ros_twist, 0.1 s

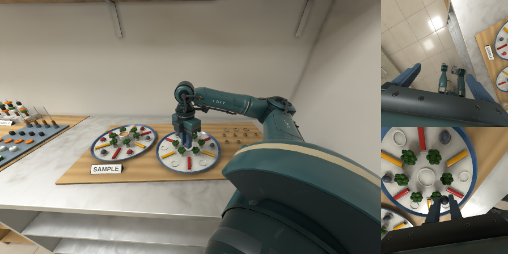R 366 -363 98, -1 0 -100, -100 9 1, 21. L 506 223 369, 0 0 -100, 0 -100 0, 110. Base. Head -49 32. Camera 88 -68 425, 56 -64 -52, -75 -66 0

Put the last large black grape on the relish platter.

right_twist: {linear: {x: 0.040, y: 0.155, z: -0.023}, angular: {x: 0.02, y: -0.03, z: 0.26}}
right_gripper: {position: 0.019}
left_twist: {linear: {x: 0.000, y: 0.000, z: 0.000}, angular: {x: 0.00, y: 0.00, z: 0.00}}
left_gripper: {position: 0.110}
cmd_vel: {linear: {x: 0.000, y: 0.000}, angular: {z: 0.00}}
head: {pan: 0.00, tilt: 0.00}
